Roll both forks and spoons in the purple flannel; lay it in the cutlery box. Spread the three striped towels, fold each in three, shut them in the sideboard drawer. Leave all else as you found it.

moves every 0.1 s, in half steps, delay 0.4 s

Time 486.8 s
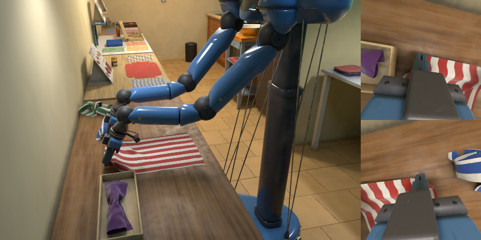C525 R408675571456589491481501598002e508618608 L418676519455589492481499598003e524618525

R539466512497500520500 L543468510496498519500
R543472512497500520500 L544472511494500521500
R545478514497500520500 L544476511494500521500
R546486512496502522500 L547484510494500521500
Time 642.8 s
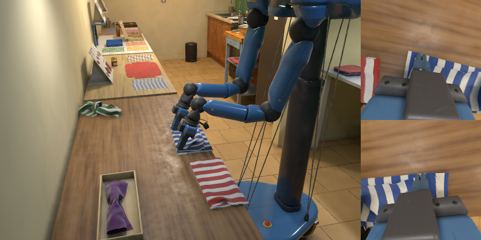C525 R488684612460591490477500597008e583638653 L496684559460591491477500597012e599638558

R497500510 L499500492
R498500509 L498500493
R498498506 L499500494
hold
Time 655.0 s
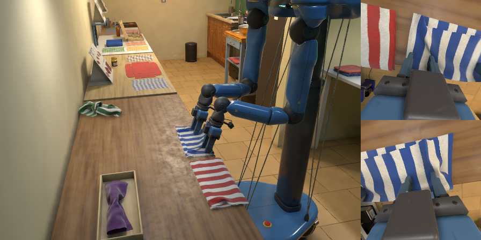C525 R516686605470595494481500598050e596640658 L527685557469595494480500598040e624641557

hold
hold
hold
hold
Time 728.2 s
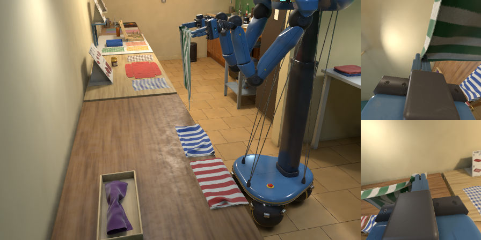C525 R503563699403514481481500598002e589628726 L514565642404521482521598504006e602626649

hold
hold
hold
hold
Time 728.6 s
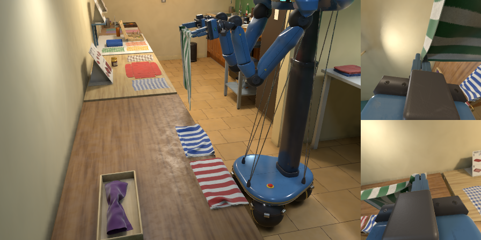C525 R503563699403514481481500598002e589628726 L514566642404521482520598504006e602627649

hold
hold
hold
hold
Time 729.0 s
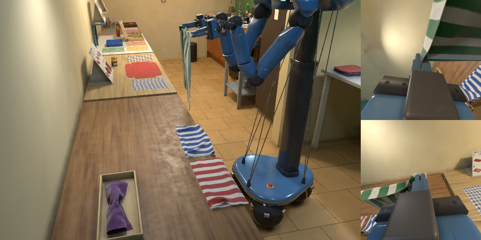C525 R503563699403514481481500598002e589628726 L514566642404521482520598504006e602627649

hold
hold
hold
hold
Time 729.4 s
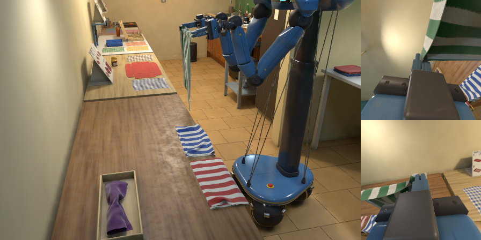C525 R503563699403514481481500598002e589628726 L514566642404521482520598504006e602627649

hold
hold
hold
hold
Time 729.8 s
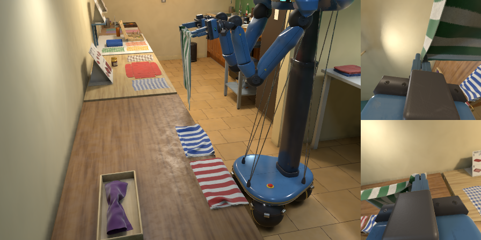C525 R503563699403514481481500598002e589628726 L514566642404521482520598504006e602627649

hold
hold
hold
hold
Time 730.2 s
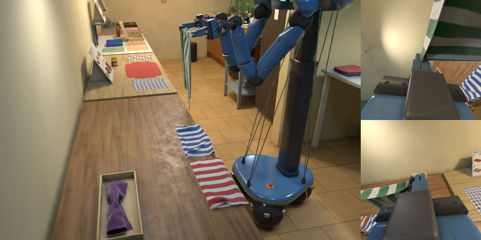C525 R503563699403514481481500598002e589628726 L514566642404521482520598504006e602627649

hold
hold
hold
hold
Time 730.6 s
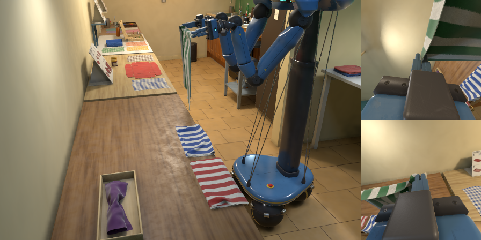C525 R503563699403514481481500598002e589628726 L514566642404521482520598504006e602627649

hold
hold
hold
hold
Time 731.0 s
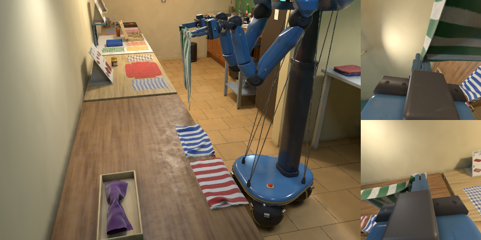C525 R503563699403514481481500598002e589628726 L514565642404520481520598504006e602627649

hold
hold
hold
hold
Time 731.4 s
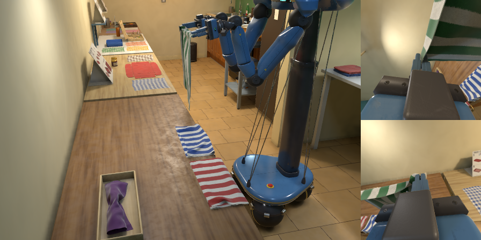C525 R503563699403514481481500598002e589628726 L514566642404521482520598504006e602627649

hold
hold
hold
hold
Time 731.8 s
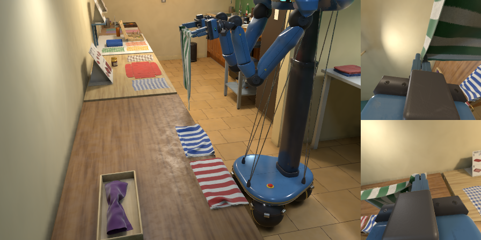C525 R503563699403514481481500598002e589628726 L514566642404521482520598504006e602627649

hold
hold
hold
hold
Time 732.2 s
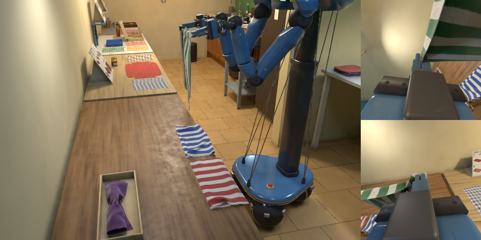C525 R503563699403514481481500598002e589628726 L514566642404521482520598504006e602627649

hold
hold
hold
hold
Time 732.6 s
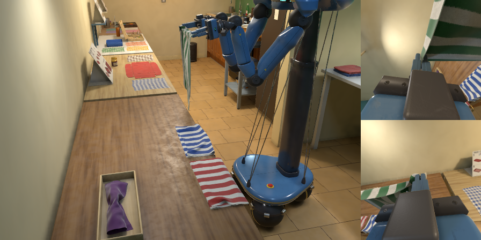C525 R503563699403514481481500598002e589628726 L514566642404521482520598504006e602627649

hold
R506500502501500498500 L509500502501500498500
R515500504501500496500 L519502504501500496500
R530502507500500493500 L535506506500500493500
R540504510501500488500 L547510508501500488500
R538508509502500484500 L547516508504500485500
R528512506503500482500 L536524505504498481500
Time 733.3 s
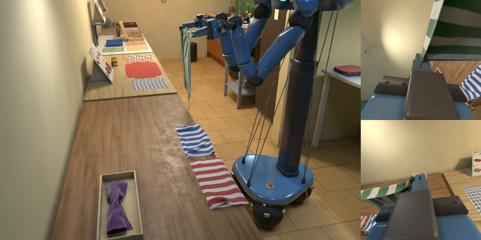C525 R504563699403514481481499598002e589628726 L515566642404521482521598505006e602627649

R515520504504500485500 L520530503503498482500
R506530502504500485500 L509540502502500484500
R504544501504502485500 L506552502504500485500
R504556501502502487500 L506560502505500484500
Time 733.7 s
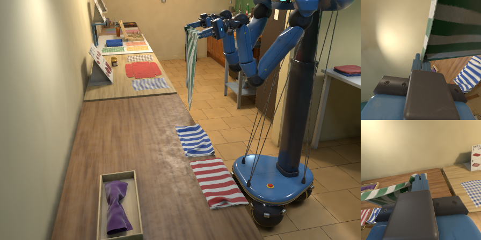C525 R512565701405524481480500598002e588626724 L525569644407531482530595506006e603627651

R504564501502500487500 L507564500503500482500
R504568501502500487500 L507568500502500484500
R504574501502500487500 L504572501504500485500
R503576500504500485500 L503574502504500485500
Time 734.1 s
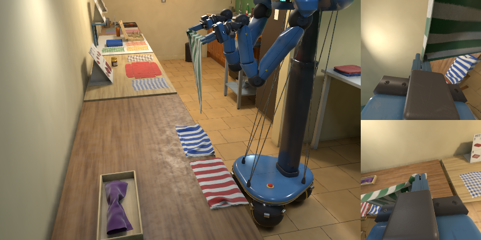C525 R514573701408535482481500598002e591628726 L527579644411542483542591508006e607630650

R502574501502500484500 L504572501504500485500
R502570501501500486500 L504568501502500484500
R502566501502500487500 L503564500503500482500
R502562501504500485500 L502560501504500481500
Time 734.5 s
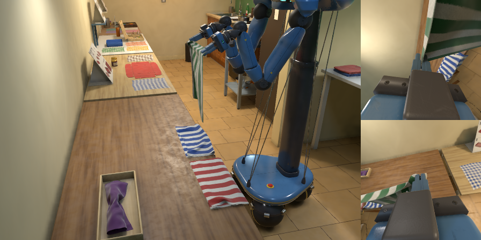C525 R514587701412544483481500598002e597632730 L528593644416552484551585510006e614633649

R498562499505500484500 L500560500504500481500
R496562499503500482500 L498560499504500481500
R491560498502500484500 L496558499504500481500
R490560497502500484500 L493556500504500481500
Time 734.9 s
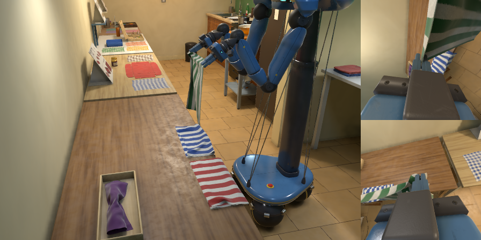C525 R515605702418555484481500598002e605636735 L529610644424564485563577512006e622636647

R490560497504500485500 L494556498503500482500
R488560499505500484500 L492556497504500481500
R487560498503500482500 L491554498504500481500
R485558496502500484500 L490554497504500481500
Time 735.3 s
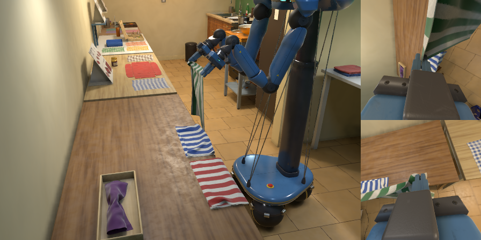C525 R513617701425564485481500598002e607637736 L528622644433573487572568514006e623636646

R484556495502500484500 L490554497504500481500
R482556497504500485500 L490552497503500482500
R484554498502500487500 L488552499502500484500
R484554498501500488500 L487554498502500487500
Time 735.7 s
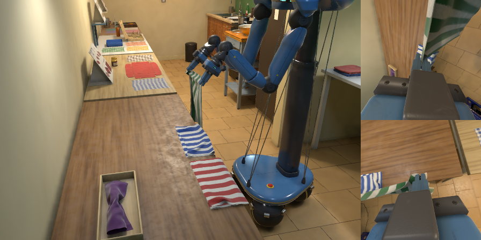C525 R511631701433573487481500598002e606637737 L526634644445583489581556516006e621636646

R481552496502500491500 L485552496504500488500
R476550495503500492500 L482550497503500490500
R476550495502500491500 L481550496501500488500
R474552495502500491500 L479550494502500491500
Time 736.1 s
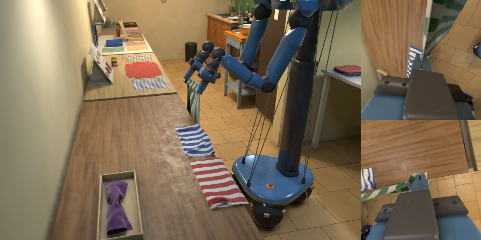C525 R506645700443582489481500598002e603636736 L523648643458590491589543518006e617634645

R472550494500500493500 L478550496503500490500
R472548494500500493500 L475550496502500491500
R469548494502500491500 L474548495502500491500
R468548493502500491500 L475546494503500490500
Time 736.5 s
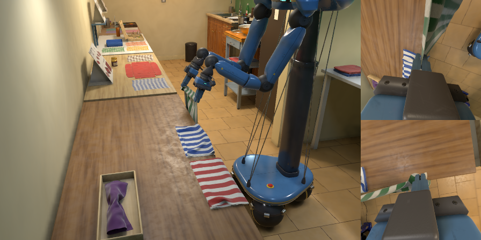C525 R501657699449586490481500598002e599634735 L519660642467594493592534519006e613633644

R470542493502500494500 L475542494503500490500
R475534494501500496500 L476534495502502494500
R482522497501500496500 L487526498502500497500
R491512498 L492512497
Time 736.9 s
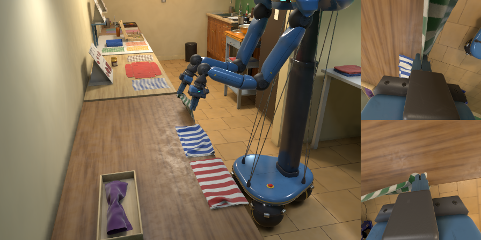C525 R495667698454588491481500598002e594632734 L514670642473596494594528519006e608630644

R496504499 L497504498
hold
L502500501
hold
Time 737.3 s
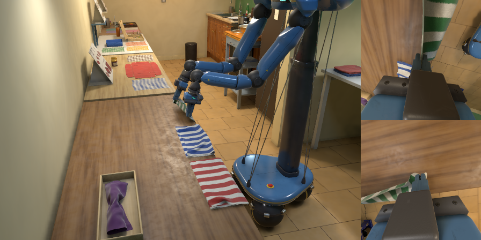C525 R489676696458591492481500598002e587628731 L509679641480598496596521520006e600626643

hold
hold
hold
hold
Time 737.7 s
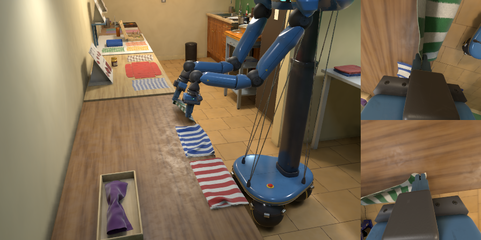C525 R488676696458591492481500598002e587628731 L508679640479598496596521519006e600626643

hold
hold
hold
hold
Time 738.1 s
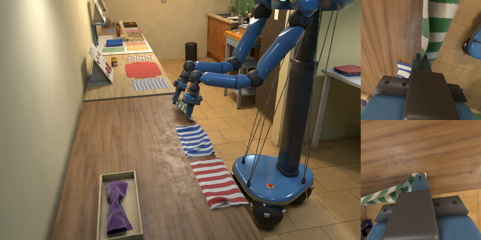C525 R488676696458591492481500598002e587628731 L508679640479598496596521519006e600626643

hold
hold
hold
hold
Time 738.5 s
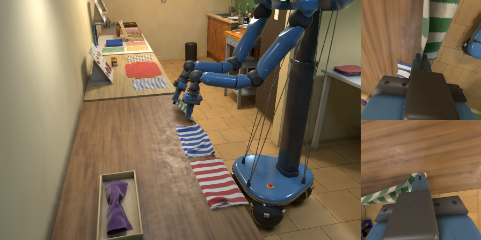C525 R488676696458591492481500598002e587628731 L508679640479598496596521520006e601626643

hold
hold
hold
hold
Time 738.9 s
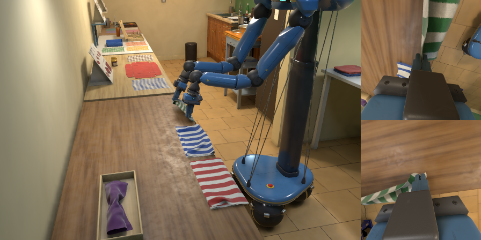C525 R488676696458591492481500598002e587628731 L508679640479598496596521519006e600626643

B501500500
B504500500
B508500500
B512500500
B514500500
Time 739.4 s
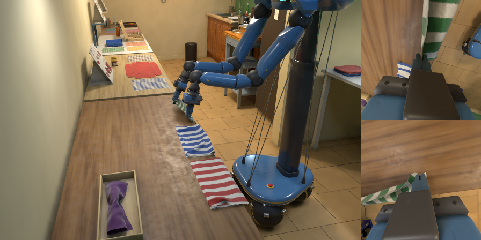C525 R488676696458591492481500598002e587628731 L508679640479598496596521519006e600626643

B517500500
B520500501
B522500501
B524500500
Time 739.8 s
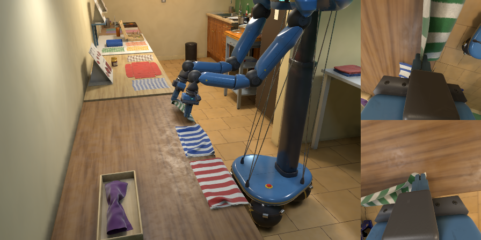C525 R486676696458590492481500598002e584628731 L506679640479598496596521519006e597626642

B527500500
B529500501
B530500501
B532500500
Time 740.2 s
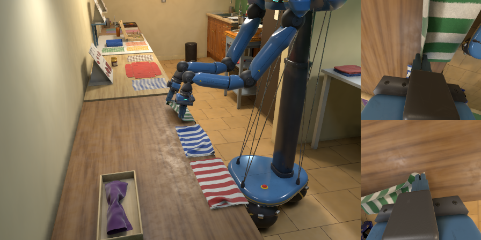C525 R476676693458591492481500598002e572628728 L496679638479598496596521520006e586626640

B533500500
B533500501
B534500501
B534500500
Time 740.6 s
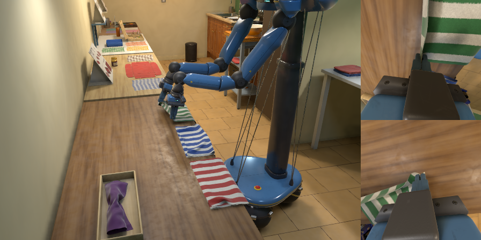C525 R464676691458591492480500598002e563628726 L485679635479598496596521520006e577626638

B534500500
B534500501
B533501501
B531501501
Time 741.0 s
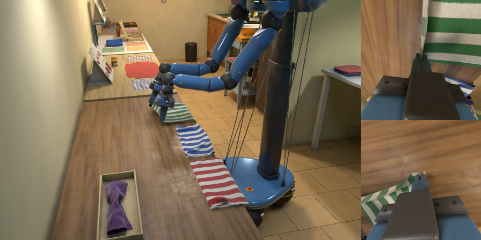C525 R448676687458591492480500598002e544628723 L468679632479598496596521520006e558626634

B530500500
B529500500
B527500501
B525500501
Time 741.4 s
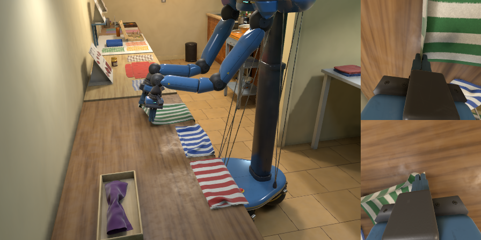C525 R435676684458591492480500598002e533628720 L455679629479598496596521520006e547626632

B522500500
B519500500
B517500500
B515500500
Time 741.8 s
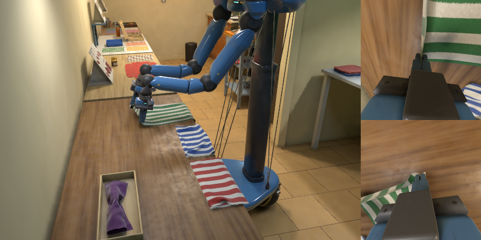C525 R422676681458591492480500598002e520628717 L443679626479598496596521520006e535626629

B511500500
B508500500
B505500500
hold
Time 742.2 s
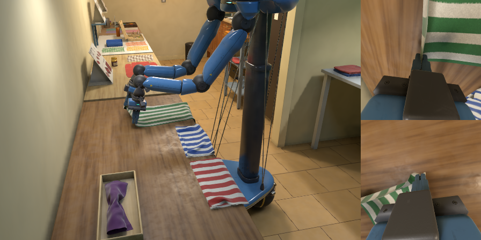C525 R413676680458591492480500598002e511628715 L434679624479598496596521520006e526626627

hold
hold
hold
hold
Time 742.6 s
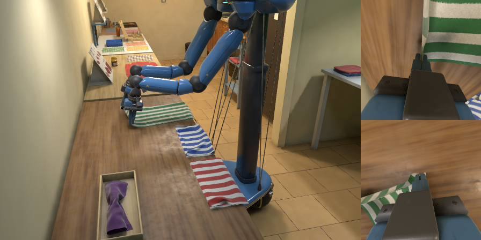C525 R409676679459591492480500598002e508628715 L430679623480598496596521520006e522626627

hold
hold
hold
hold
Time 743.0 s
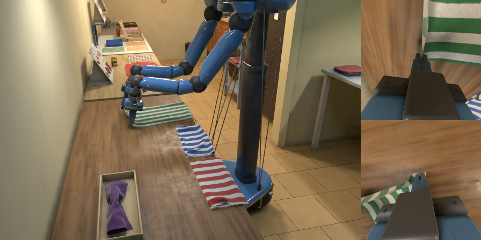C525 R410676679458591492480500598002e508628715 L430679623479598496596521520006e522626627

hold
hold
hold
hold
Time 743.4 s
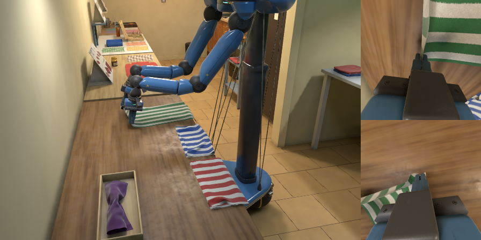C525 R410676679458591492480500598002e508628715 L430679623479598496596521520006e522626627

hold
hold
hold
hold
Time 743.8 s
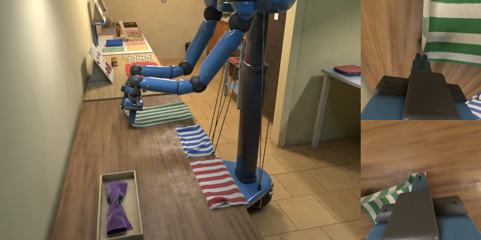C525 R410676679458591492480500598002e508628715 L430679623479598496596521520006e522626627

hold
hold
hold
hold
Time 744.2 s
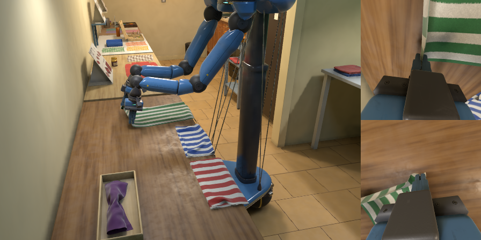C525 R410676679458591492480500598002e508628715 L430679623479598496596521520006e522626627

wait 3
R496504499 L496502499
R491508498 L490506497
R486516499 L482510497500502500500
R480520500 L475514496
